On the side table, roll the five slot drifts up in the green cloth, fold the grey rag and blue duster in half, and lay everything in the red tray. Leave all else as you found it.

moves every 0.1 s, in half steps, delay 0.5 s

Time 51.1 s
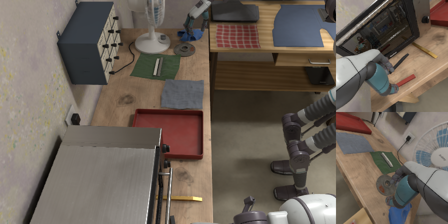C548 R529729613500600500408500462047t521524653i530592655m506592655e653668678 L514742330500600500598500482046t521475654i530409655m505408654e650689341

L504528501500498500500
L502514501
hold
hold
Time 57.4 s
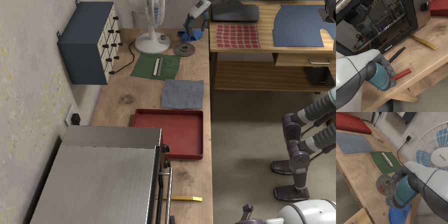C548 R529729613500600500408500462047t521524653i530592655m506592655e653668678 L516755330500600500599500484009t521457653i529429655m506427654e652696343

L504440563
L505460586
L507480597501500498500
L508492602
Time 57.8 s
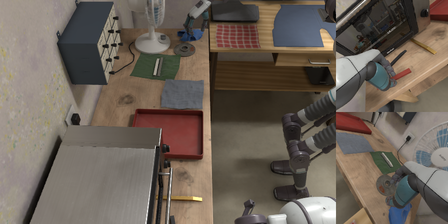C548 R529729612500600500408500462047t521524653i530592655m506592655e653668678 L516745331500600500599500484009t521457653i529429655m506427654e653692341

L505494603
L505494603
L505492603
L503494602
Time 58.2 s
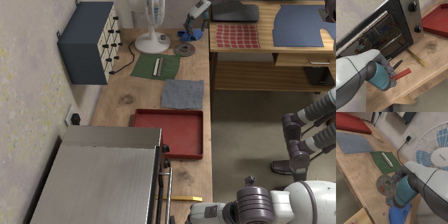C548 R529729613500600500408500462047t521524653i530592655m506592655e653668678 L517736347500600499599500484009t521457653i529429655m506427654e655689340

L501494602
L499496601
L497496601
L496496600
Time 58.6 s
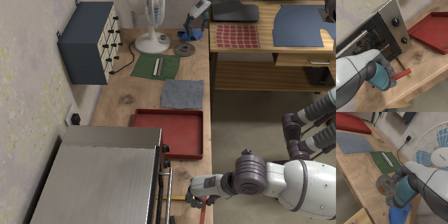C548 R529729613500600500408500462047t521524653i530592655m506592655e653668678 L519735369500600499599499485009t521457653i529429655m506427654e654688340

L496498600502498501500
L493500602
L491500601
L489500603
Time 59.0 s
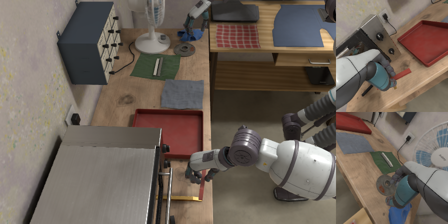C548 R529729613500600500408500462047t521524653i530592655m506592655e653668678 L518733391500600499599500484009t521457653i529429655m506427654e648687340

L489500603
L489500603
L489500601
L487500602
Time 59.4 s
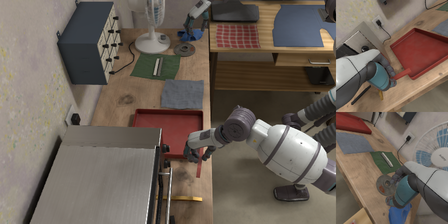C548 R529729612500600500408500462047t521524653i530592655m506592655e653668678 L517733413500600500599500485009t521457653i529429655m506427654e638699346

L487500602
L487502602
L489502603500498500500
L489502603
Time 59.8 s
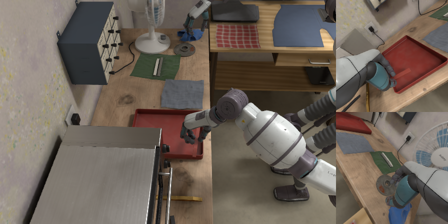C548 R529729613500600500408500462047t521524653i530592655m506592655e653668678 L515733435500600500599500485009t521457653i529429655m506427654e624712358

L487500602
L483502601
L483502601
L481504601
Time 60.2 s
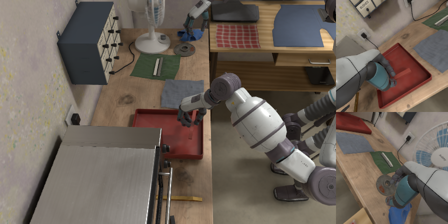C548 R529729613500600500408500462047t521524653i530592655m506592655e653668678 L512733457500600500599500485009t521457653i529429655m506427654e610722372

L479504600e443512580
L477504599e447508581
L475504601e450506584
L473504600e454504587
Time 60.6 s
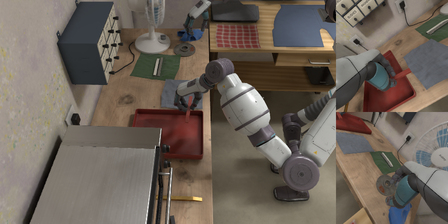C548 R529729613500600500408500462047t521524653i530592655m506592655e653668678 L509733478501600500599499486009t521457653i529429655m506427654e596728389

L473506598e458502586
L469506597e460498585
L467506597e462494585
L466506596e464492586
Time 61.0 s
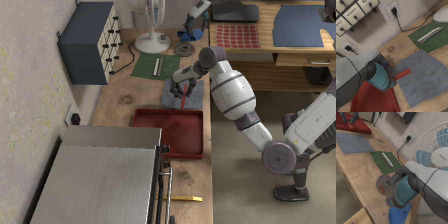C548 R529729613500600500408500462047t521524653i530592655m506592655e653668678 L505734500501600500599499486009t521457653i529429655m506427654e585731407

L466508596e469490585
L464508596e471486585
L464508596e474484586
L464508596501498502500e477482585
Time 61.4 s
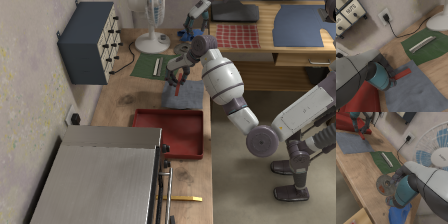C548 R529729613500600500408500462047t521524653i530592655m506592655e653668678 L499735521501600500599499486009t521457653i529429655m506427654e576730426

L462510595e479478585
L462510595e481476586
L463512591e485474585
L468518578t503481494i500512496e491480570
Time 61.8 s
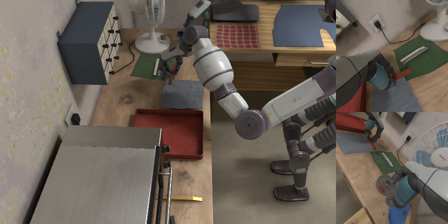C548 R529729613500600500408500462047t521524653i530592655m506592655e653668678 L492736542501600500599499485009t521457653i529429655m506427654e570727444

L475524560
L486532538
L491530518
L495520505
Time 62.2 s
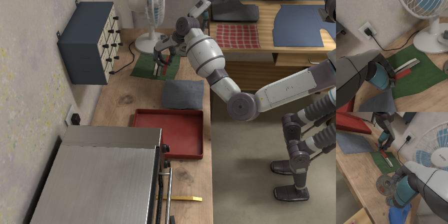C548 R529729613500600500408500462047t521524653i530592655m506592655e653668678 L484739562501600500599499486009t521457653i529429655m506427654e566722463

hold
hold
hold
L500510500
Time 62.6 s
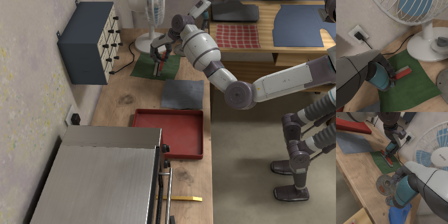C548 R529729613500600500408500462047t521524653i530592655m506592655e653668678 L481744572501600500599499486009t522457653i530428655m506427654e566720472

L500520500
L500522500
L498514499
hold
hold
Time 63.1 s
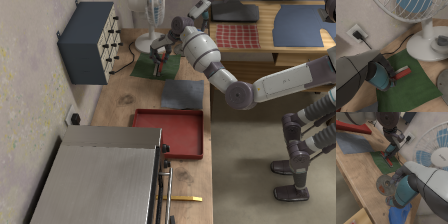C548 R529729613500600500408500462047t521524653i530592655m506592655e653668678 L480745572500600500599500486009t522457653i530428655m506427654e566721472

hold
L502500501
L506500500499496502500
L508500500
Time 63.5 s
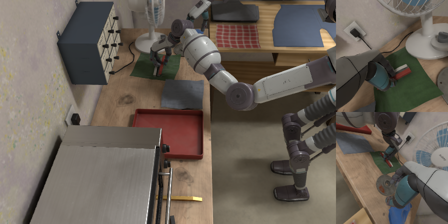C548 R529729613500600500408500462047t521524653i530592655m506592655e653668678 L480749572500600500599500486009t522457653i530428655m506427654e567722472

L508500500500496500500
L504502499
L502504501
L500504500
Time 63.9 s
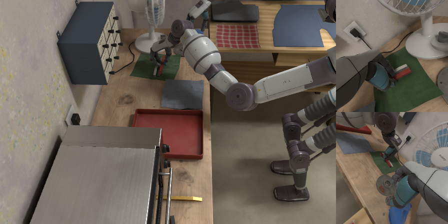C548 R529729613500600500408500462047t521524653i530592655m506592655e653668678 L481749572500600500599500487009t522457653i530428655m506427654e567722472

L500504500
L500504500
L500500500
hold
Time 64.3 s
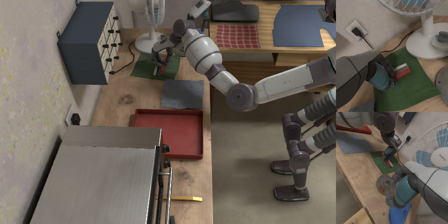C548 R529729613500600500408500462047t521524653i530592655m506592655e653668678 L482749572500600500599500489009t522457653i530428655m506427654e568723472

hold
hold
hold
hold
Lt503483494i500512496
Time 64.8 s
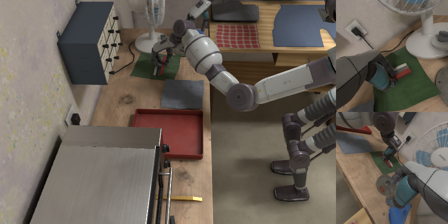C548 R529729613500600500408500462047t521524653i530592655m506592655e653668678 L482749572500600500599500489009t522457653i530429655m506427654e568723472

L500500500t501492498i500506498m500502499
Lt499500500i499500500m500499500
Lt500501500i500499500
Li500499500m500499500
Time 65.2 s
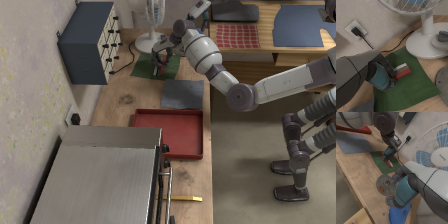C548 R529729613500600500408500462047t521524653i530592655m506592655e653668678 L482749572500600500599500489009t522457653i530429655m506427654e568723472

Lt501500500i500499500m500499500
L500500500t500501500i500498500m500498500
Lt500505500i500494500m500495500
Lt500507499i500490499m500492500
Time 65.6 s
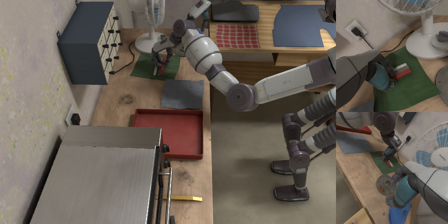C548 R529729613500600500408500462047t521524653i530592655m506592655e653668678 L482749572500600500599500489012t521459654i530428655m506426654e568723472

Li500493499m500494500
Lt500503500m500498500
hold
hold
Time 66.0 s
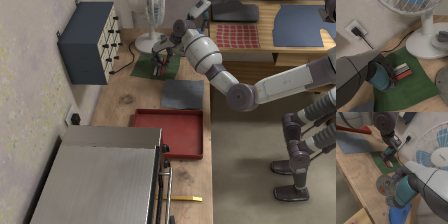C548 R529729613500600500408500462047t521524653i530592655m506592655e653668678 L482749572500600500599500489017t521461654i530425655m506423654e568723472

hold
hold
hold
hold
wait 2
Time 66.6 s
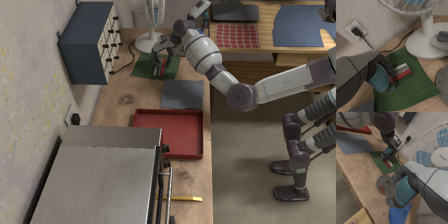C548 R529729613500600500408500462047t521524653i530592655m506592655e653668678 L482749572500600500599500489028t521466653i530418654m506418654e568723472

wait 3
L501486498t500502500i500498501m500497501
L503468497t500505500i500495501m500494501
L506450491500502500500t500508500i500492500m500491500
L509442482t500510500i500490500m500490500
L519450451t500509500i500491500m500492500
L531466423m500495500e502514432
L538482405e510524416
L539488401499498498500e515524413
L539496401e510510401
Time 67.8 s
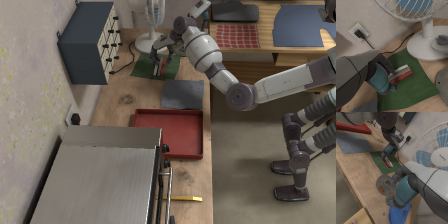C548 R529729613500600500408500462047t521524653i530592655m506592655e653668678 L483742570500600500599500488041t521472653i530412655m506411655e566721470

L539496403e505496389
L539496401e514498394
L540496399e526508405
L539494401499498498500e532510411
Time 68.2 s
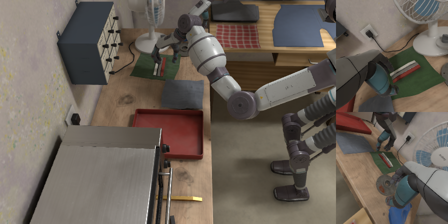C548 R529729612500600500408500462047t521524653i530592655m506592655e653668678 L489735554499600500599501488055t521479653i530404655m506405655e568726454

L539494401e534508414
L537496400e538506413
L536498400501498498500e541504412
L532496399e544500413
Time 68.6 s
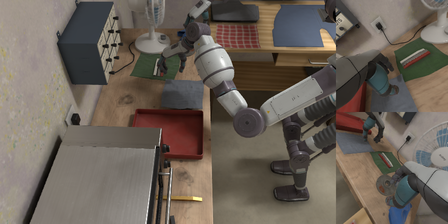C548 R529729613500600500408500462047t521524653i530592655m506592655e653668678 L497734534499600500599501489055t521480653i530404655m506405655e572726432

L532498399e547494411
L530496398499498498500
L528498398
L526498397499496498500
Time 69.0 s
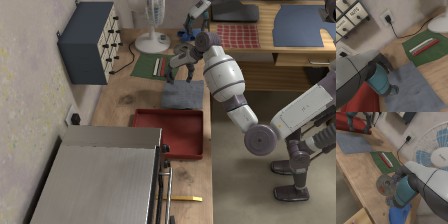C548 R529729613500600500408500462047t521524653i530592655m506592655e653668678 L505733513499600500600501490055t521480653i530404655m506405655e580728413

L524500397
L522500396500496500500
L522500398500494500500e566468416
L520502398
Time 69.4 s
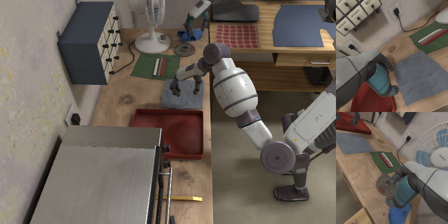C548 R529729612500600500408500462047t521524653i530592655m506592655e653668678 L511732491499600500600501492055t521480653i530404655m506405655e590727394

L516500396501496498500
L514502396501494498500e573474437
L514502396e572470441
L515504398498496499500
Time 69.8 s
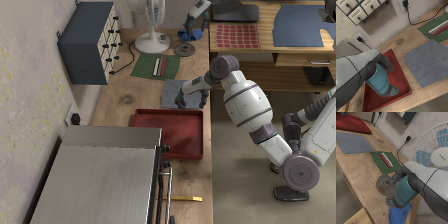C548 R529729613500600500408500462047t521524653i530592655m506592655e653668678 L515732469499600500600501494055t521480653i530404655m506404655e604722376

L516500396498496499500
L514500396500494500500
L514502396500494500500
L511504397
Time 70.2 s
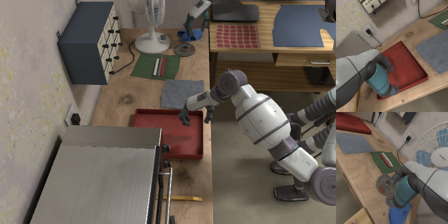C548 R529729613500600500408500462047t521524653i530592655m506592655e653668678 L519732447500600501600500498055t521480653i530404655m506404655e619715362

L509506399500496500500
L505506404500494500500
L502508409
L500508417499496502500e542454482
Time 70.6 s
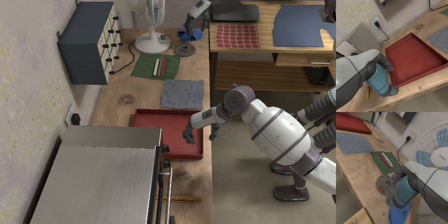C548 R529729613500600500408500462047t521524653i530592655m506592655e653668678 L521733425500600500600500501055t521480653i530404655m506404655e635701348

L497510420499496502500e542518499
L496514416499494502500e539548509
L494516407499494502500e535538508
L492516400499494504500e532522505
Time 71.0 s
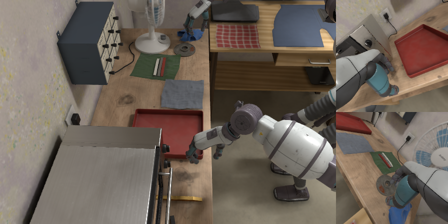C548 R529729612500600500408500462047t521524653i530592655m506592655e653668678 L523734404500600500600500505055t521480653i530404655m506404655e647683340

L488522399499494504500
L484522398497494503500
L482522400497494503500
L477522402499494504500
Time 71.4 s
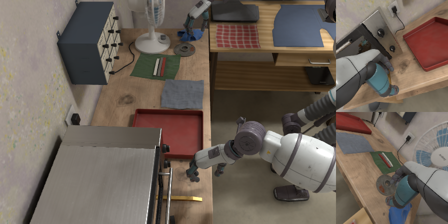C548 R529729613500600500408500462047t521524653i530592655m506592655e653668678 L522737385499600500600501508055t521480653i530404655m506404655e655688340

L463522409499494504500
L449522420
L443516443498498501500
L445514464498498501500
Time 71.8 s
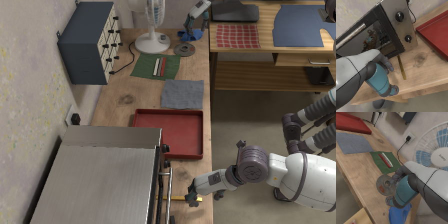C548 R529729613500600500408500462047t521524653i530592655m506592655e653668678 L520741364497600500599503512055t521480653i530404655m506404655e659691341

L452508479
L462508486
L479504492
L492502498
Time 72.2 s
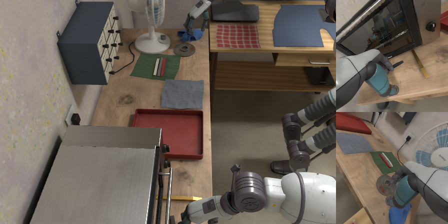C548 R529729612500600500408500462047t521524653i530592655m506592655e653668678 L511746346496600500599504515055t521480653i530404655m506404655e652689341

hold
hold
L496504501
L490508499
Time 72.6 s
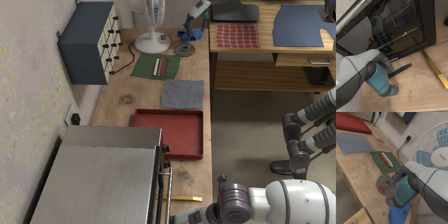C548 R529729613500600500408500462047t521524653i530592655m506592655e653668678 L502748342495600499599505516055t521480653i530404655m506404655e645692343

L485512500
L483516502500502500500
L487516503
L491512502501500498500
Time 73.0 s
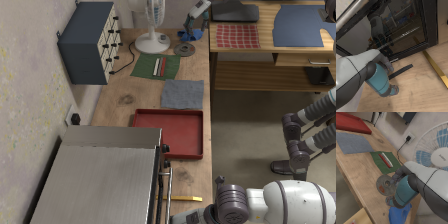C548 R529729613500600500408500462047t521524653i530592655m506592655e653668678 L501748341495600499599505516055t521480653i530404655m506404655e644694343

hold
L499502502
hold
hold
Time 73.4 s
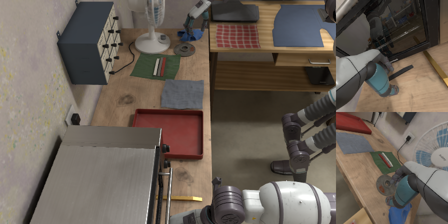C548 R529729613500600500408500462047t521524653i530592655m506592655e653668678 L498751342495600499599505515055t521480653i530404655m506404655e641697345

L498500499
L498502499
L500506500
hold
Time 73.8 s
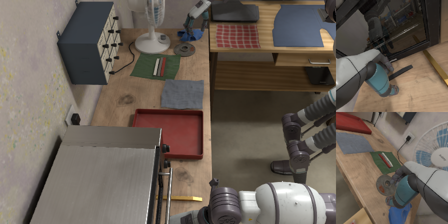C548 R529729613500600500408500462047t521524653i530592655m506592655e653668678 L497752342496600499599504515055t521480653i530404655m506404655e640698346

L500504500
L500504500
L500506500
L500506500
L500504500
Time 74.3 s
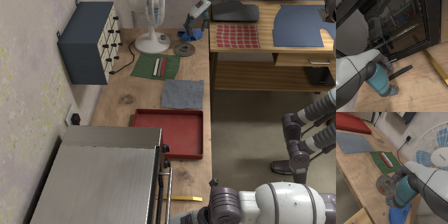C548 R529729613500600500408500462047t521524653i530592655m506592655e653668678 L497753342496600499599504515055t521480653i530404655m506404655e640698346

L501504498
L501504498
L500500500
hold
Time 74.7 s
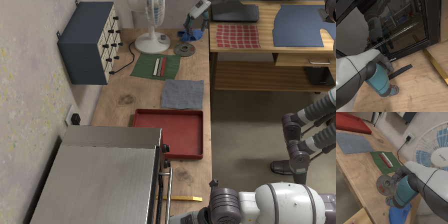C548 R529729613500600500408500462047t521524653i530592655m506592655e653668678 L497754342496600499599504515055t521480653i530404655m506404655e640699346

hold
hold
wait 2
Lt500497500i500501500m500501500
L502502501501500498500t500494500i500505500m500505500
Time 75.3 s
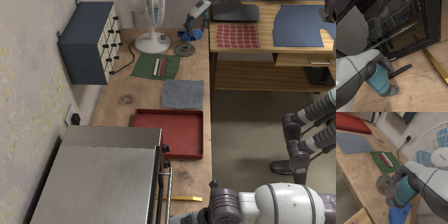C548 R529729613500600500408500462047t521524653i530592655m506592655e653668678 L497754342496600499599504515055t521480653i530404655m506404655e640699346

L504502499501500496500t500493500i500506500
L502502499502500494500i500506500m500506500
L500502500t500496500i500506500m500506500
Lt500496500i500506500m500506500
Lt500496500i500506500m500506500
Lt500495500i500506500m500506500
Lt500495500i500506500m500506500
Lt500495500i500506500m500506500
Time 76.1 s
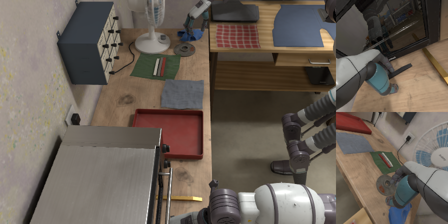C548 R529729613500600500408500462047t521524653i530592655m506592655e653668678 L498754342499600500599501515042t522473653i530411655m506411655e639699346

Lt500495500i500506500m500506500
Lt500494500i500507500m500506500
Lt500494500i500507500m500506500
Lt500494500i500507500m500506500
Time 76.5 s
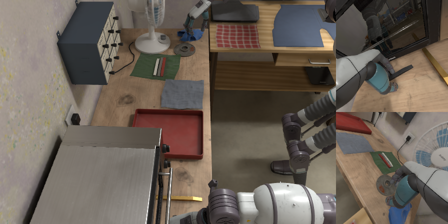C548 R529729613500600500408500462047t521524653i530592655m506592655e653668678 L498754342499600500599501515030t522469654i530419655m506418655e639699346

Lt500494499i500507499m500506499
L500502500t500498499i500502499m500503499
Lt500491498i500506498
Lt501484496i500510497m500504498
